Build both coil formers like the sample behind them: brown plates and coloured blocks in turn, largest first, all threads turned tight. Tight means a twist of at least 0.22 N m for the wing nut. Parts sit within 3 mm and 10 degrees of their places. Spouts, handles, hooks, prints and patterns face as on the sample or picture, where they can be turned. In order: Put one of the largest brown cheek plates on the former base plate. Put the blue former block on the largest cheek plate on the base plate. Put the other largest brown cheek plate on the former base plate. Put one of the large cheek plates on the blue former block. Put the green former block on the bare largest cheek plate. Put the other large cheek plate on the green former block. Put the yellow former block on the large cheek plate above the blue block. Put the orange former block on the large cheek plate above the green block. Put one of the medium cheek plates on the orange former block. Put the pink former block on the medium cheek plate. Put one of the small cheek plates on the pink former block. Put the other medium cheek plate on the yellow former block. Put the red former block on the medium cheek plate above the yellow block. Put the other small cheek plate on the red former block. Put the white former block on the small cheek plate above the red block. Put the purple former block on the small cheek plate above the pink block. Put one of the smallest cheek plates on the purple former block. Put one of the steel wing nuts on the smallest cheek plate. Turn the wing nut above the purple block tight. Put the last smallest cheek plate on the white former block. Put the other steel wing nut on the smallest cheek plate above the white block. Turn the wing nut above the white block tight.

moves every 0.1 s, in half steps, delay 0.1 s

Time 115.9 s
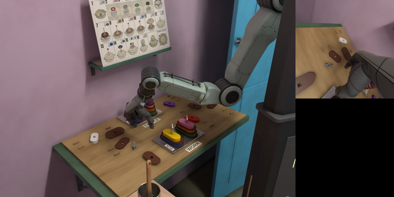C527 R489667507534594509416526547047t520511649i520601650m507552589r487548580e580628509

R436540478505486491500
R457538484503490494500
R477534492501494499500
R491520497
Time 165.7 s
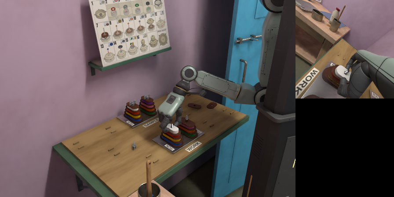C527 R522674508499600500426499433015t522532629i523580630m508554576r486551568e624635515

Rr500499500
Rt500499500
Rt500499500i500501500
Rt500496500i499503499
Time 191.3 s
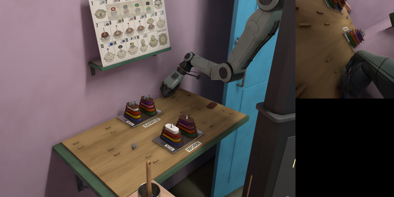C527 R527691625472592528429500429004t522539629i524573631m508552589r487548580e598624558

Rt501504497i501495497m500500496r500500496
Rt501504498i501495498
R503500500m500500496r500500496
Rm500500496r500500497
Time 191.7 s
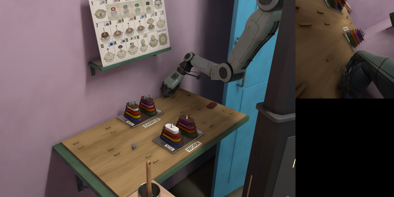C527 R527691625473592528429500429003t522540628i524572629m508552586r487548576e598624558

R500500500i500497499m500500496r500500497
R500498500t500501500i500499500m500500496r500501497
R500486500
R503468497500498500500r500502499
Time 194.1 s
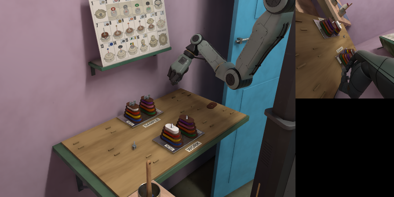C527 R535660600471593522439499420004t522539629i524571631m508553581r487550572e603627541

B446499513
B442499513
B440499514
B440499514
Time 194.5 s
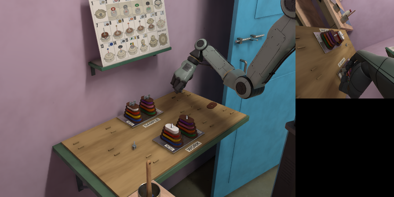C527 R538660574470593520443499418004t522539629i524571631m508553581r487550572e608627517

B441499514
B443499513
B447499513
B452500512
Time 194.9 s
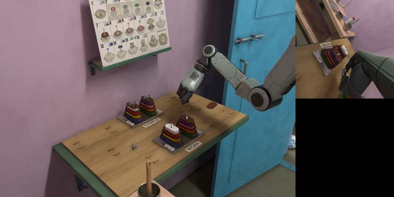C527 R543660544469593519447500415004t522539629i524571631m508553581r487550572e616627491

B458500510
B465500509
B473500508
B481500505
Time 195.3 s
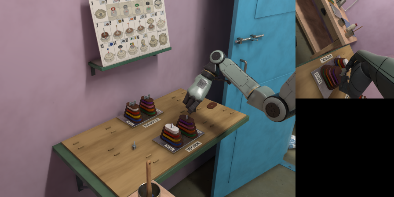C527 R547659523468593518449500414004t522539629i524571631m508553581r487550572e622627473

B490500503
hold
hold
R489502511499496498500
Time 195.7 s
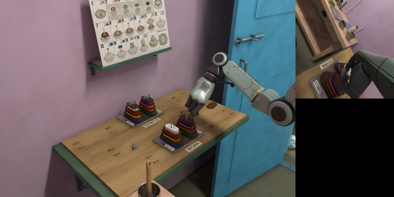C527 R549659518468593518450500413004t522539629i524571631m508553581r487550572e624627468

R479502516499494498500
R472504522499490498500
R467508529499488498500
R470510526499490498500i501498498m500500501r500500501
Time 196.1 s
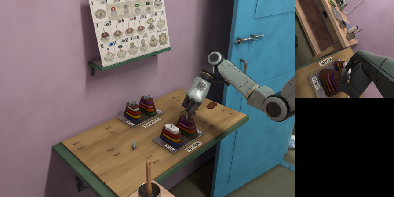C527 R544660521468594516454499411004t522539629i524571631m508553581r487550572e619624473

R481512518500494497500i501497498
Rt501502499m500500499r500501500
R500500500i500498499m500500499
Rm500500501
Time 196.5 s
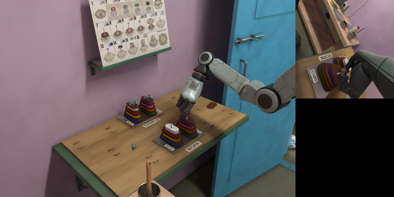C527 R540663525469594513459500409004t522539629i525571630m508553581r487550572e615619478

Rm500500501r500499500
R500500500501498502500r500499501
R499506498502492506500
R499510496502486509500
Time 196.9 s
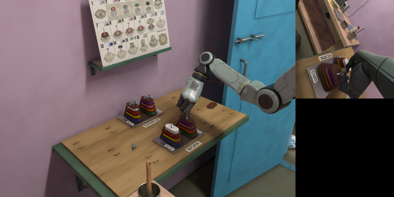C527 R540663525468594514460500409004t523539629i524571630m508553581r487550572e615620478

R502510496501490507500
R502510499
R500510500
R498508501
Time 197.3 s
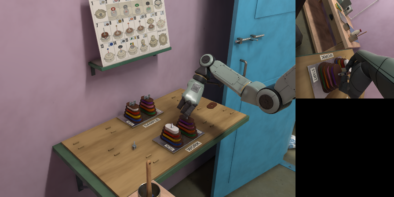C527 R540665524463592512466499406004t523539629i524571630m508553581r487550573e615620478

hold
R500500500
hold
hold
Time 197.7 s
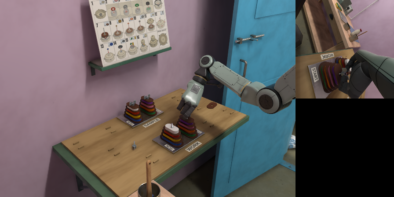C527 R540666525463592512466499406004t523539629i524571630m508553581r487550573e615620478

R500506500
R500512500
R500512500
R500508500i500499500
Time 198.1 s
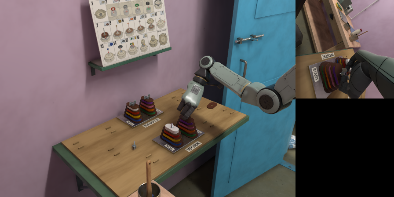C527 R540667525463592512466499406004t523539629i524571630m508553581r487550573e615620478

Rt500501500
R500502500500502497500t500499500i500501500
R500500500499506496500
R501498502498506497500t500498500i500501500
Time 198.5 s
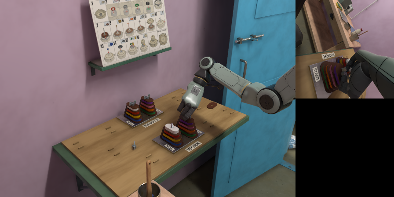C527 R540668525464592513465499406004t523539628i524572630m508553581r487550573e616620478

R504496502496508495500i500501500
R507496502495512494500t500497500i499503500
R507496502494514492500t500494500i499508499m500500502r500500502
R506496505493516491500t500491500i499512499m500499505r500499504
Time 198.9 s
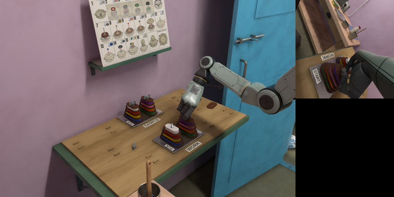C527 R541667525468594513459498409008t523537628i524574631m508553581r487550573e616620477

R508494507491520489500t499490500i498513500m500499506r500499505
R509494505490522487500t498489503i498511502m500500505r500499504
R511494504489524486500t496489509i498508507m500500503r500500503
R512494506489528483500t496489514i498507512
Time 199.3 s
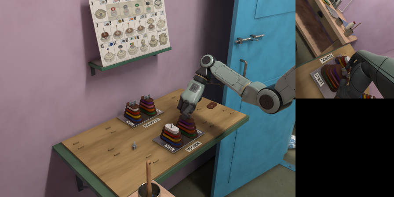C527 R543667526478597510445496416026t522525629i522589630m508552587r487548578e616620478

R513494507488530481500t498491515i498510517m500500501
R515492509486530483500t503492511i499509513
R513490507488528484500t503496506
R512488506492524486500
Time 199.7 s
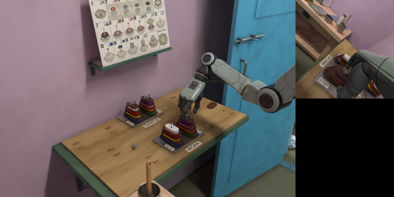C527 R547665527493600504428498431046t519512646i519602649m508552589r487549579e616619479

R507492502495514491500t499499501
Rt499498500
Rt498498500
Rt499499500
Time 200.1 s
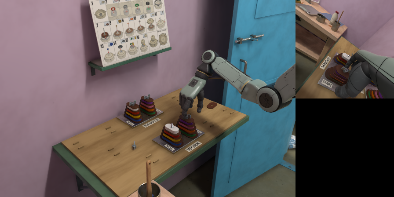C527 R548663528500600500420500440049t520510649i519603650m508552589r487549579e616619479

R500500503
R495500506
R490500513
R489500521
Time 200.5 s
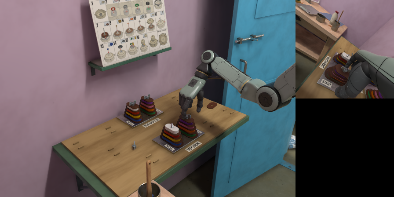C527 R548664529500600500420500440050t519509649i519603650m508552589r487549579e616619480

R493500531
R509500534
R523498533
R536500520
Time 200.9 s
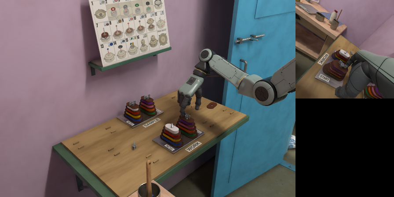C527 R548664535500600500420500439051t519509649i519605650m508552589r487549579e614615485

R544500504i500497500
R539500482
R527500466
R510500457i501497500
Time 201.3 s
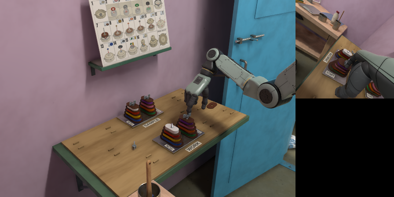C527 R556664535500600500420500440050t519509649i518604650m508552589r487549579e618618484

R491500456
R473502468
R461502482i501503500
R457500503i501504500
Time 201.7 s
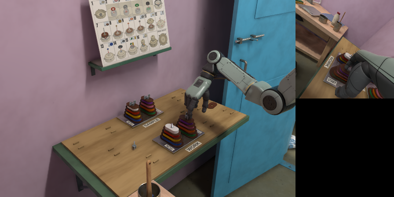C527 R553664527500600500420500440048t519509649i520599650m508552589r487549579e619621478

R460500521i500505500
R475498537i499505499
R493498546
R513498543
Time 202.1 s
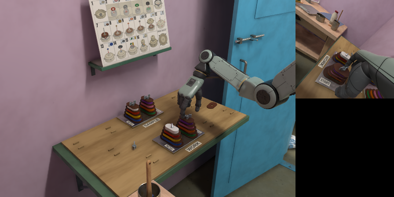C527 R546664532501600500421500439051t519509649i521606650m508552589r487549579e614617482

R530500532i498498500
R540500512
R544498494i499495501
R534500476i500494501
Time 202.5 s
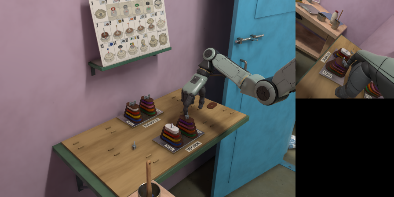C527 R552664537500600500420500440052t519509649i519608649m508552589r487549579e616615486

R522500463i501494501
R502502458
R484502459i502499500
R468502472i502501500
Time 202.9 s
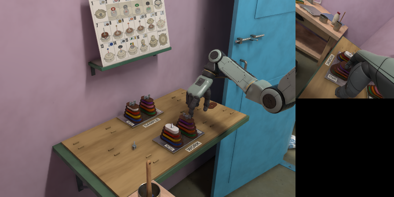C527 R556664529500600500420500440048t519509649i518600650m508552589r487549579e620621479

R457500488i502503500
R457500510i501505500
R465500527i500506500
R482498542i498505500
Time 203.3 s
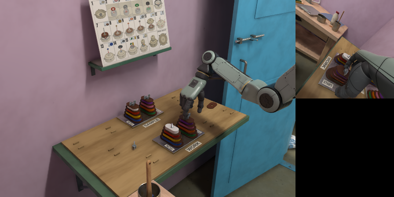C527 R549664527501600500420500439048t519509649i521600650m508552589r487549579e616619479

R501498547
R522498538
R535500526
R542500505i499496500
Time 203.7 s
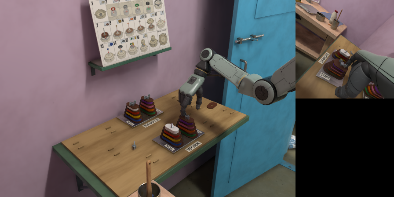C527 R549664536500600500420500439052t519509649i520608650m508552589r487549579e614615486

R540500486
R529500469i500495500
R515500461i501495500
R495500458
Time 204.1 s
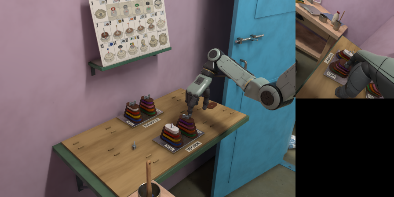C527 R557664533500600500420500440050t519509649i518603650m508552589r487549579e619619482

R476502463i502499500
R463502478i502502500
R456502496i501504500
R461500518i500506500
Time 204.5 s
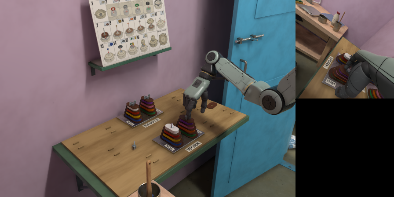C527 R551664527500600500420500440047t519509649i521598650m508552589r487549579e618621478

R470498533
R489498544i499504500
R508498547i498502500
R527498535
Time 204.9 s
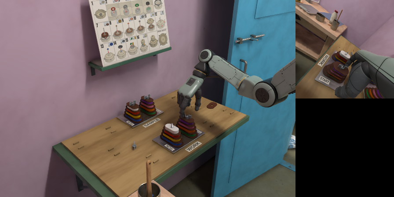C527 R547664532501600500421500439051t519509649i521606650m508552589r487549579e614616483

R539500518i498497500
R543500497
R537500479i500494500
R524500466
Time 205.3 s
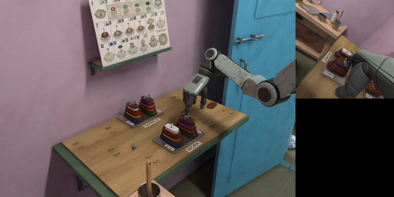C527 R555664536500600500420500440052t519509649i517607649m508552589r487549579e617616485

R508500458i502495500
R489502460
R474502470i502500501
R466500483i502503501
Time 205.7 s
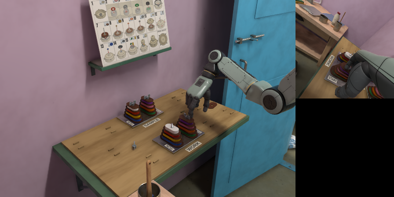C527 R555664528500600500420500440047t519509649i519599650m508552589r487549579e620621478

R465500497
R467500510i501507500
R474500518i499508500
R480498523i498507499
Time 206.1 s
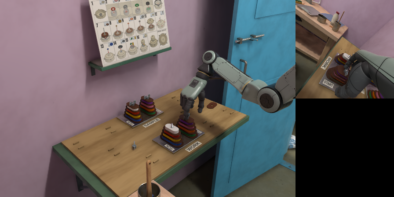C527 R549664527501600500421500439048t519509649i522600651m508552589r487549579e616620479

R489498521i498506499
Ri497503499
R498500504
R501500492i496499500
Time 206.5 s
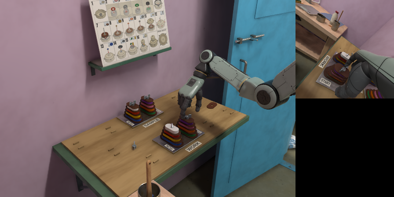C527 R547664530501600500421500439052t519509649i522607650m508552589r487549579e614617482

R503498485i496498500
Ri498497500
R500500497i500497500
Ri501498500
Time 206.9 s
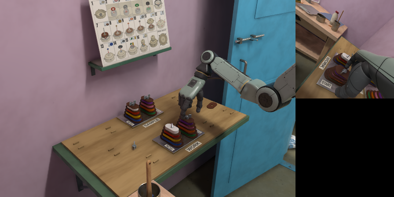C527 R547664528500600500420500440050t519509649i518604650m508552589r487549579e615619480

hold
Rt500501500i501498500
R497498500500496500500t500503498i501495495
R495498496500492500500t500507492i501492490
R492498496500488500500t502510484i502491485
R489500496500488500500t502510482i502491485
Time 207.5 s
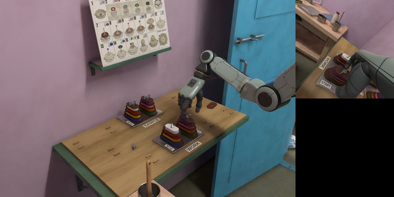C527 R547663527500600500422500437043t520513647i520597645m508552589r487549579e615618480

R489500496500488500500t502508488i502491491
R492502493500488500500t501508494i502491496
R494504495500488500500t500509498i501490499
R492506496500488500500t500508500i501490500
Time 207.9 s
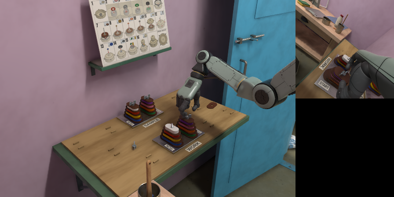C527 R545664526500600500429500430025t522525629i522585631m508552589r487549579e612617482

R492508496498490501500t500505500i500495500
R492510496498490501500t500505500i500495500
R493512498500492500500t500505500i500499500
R493510498502492499500t500498499i500497499r500500499
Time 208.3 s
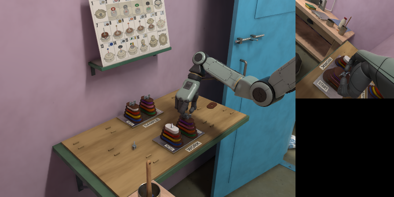C527 R543666525500600499435499424012t522533629i523577631m508552589r487549579e610615483

R495510496500492500500t500497500i500499500r500500501
R496510498500494500500t500501500
R496508498501496502500r500500501
R497504500501496502500t500505500
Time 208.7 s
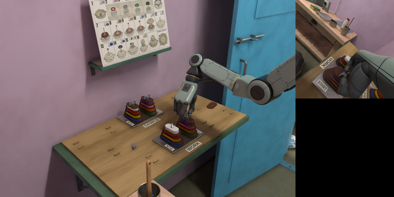C527 R542668525500600500439500421011t522533629i524575631m508552589r487549580e608613484

R499502498500496500500t500500499i500498499
Rt501502499i501496499m500500499r500500498
R499500498500508500500t500501500i500499500m500500501r500500499
R500500500500520500500t500501500i500499500m500500501
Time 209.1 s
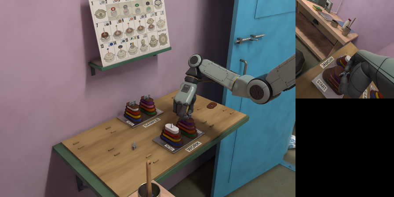C527 R541669524500600500441500419007t522537628i524574630m508552589r487549580e607613484

R501500502500534500500t500502499i500498499m500500498r500500498
R501500502500548500500t500501500i500501500m500501500r500500501
R503500500500564500500m500500501
R501500502500576500500i500502501
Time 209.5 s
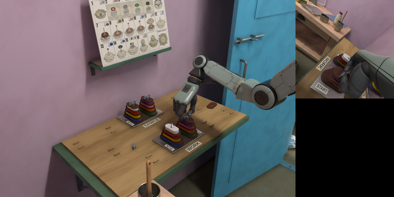C527 R541669525500600500423500436005t522538628i524572630m508552588r487549578e612618479

R501502502500580500500
R501502502501580502500i499501501
R501502502501576502500t502501501
R501502502500572500500
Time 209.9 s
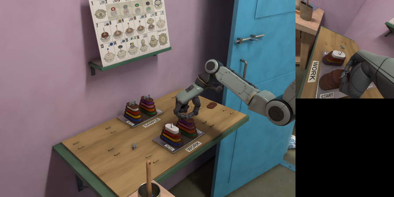C527 R542669525500600500400500491006t521538629i524574631m508552590r487549580e622627465

R501502502500570500500
R500502500500566500500t503502500
R502502499500564500500
R502504499502564499500
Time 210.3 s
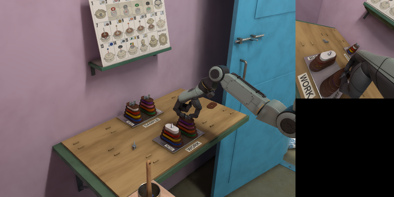C527 R542668525500600499410500543007t521537630i524574631m508552590r487549580e627631455

R500504500502564499500t503503499
R499502498500562500500
R499502498500562500500i500500499
R499502498499562498500t504503498
